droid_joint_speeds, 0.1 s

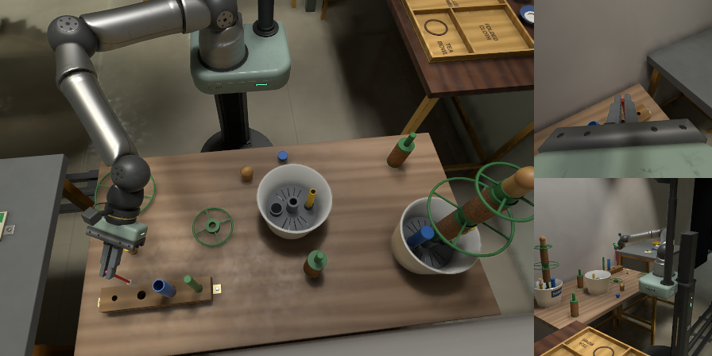R joints 67 78 79 98 43 -53 79, 718 -272 250, 76 -35 -55, -42 -91 0, 5. Torso joints 594. Camera 891 48 980, -45 6 -89, 10 99 1

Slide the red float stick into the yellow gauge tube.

[0.09, -0.13, 0.13, 0.54, 0.07, 0.01, -0.07, 1.00, 0.027]
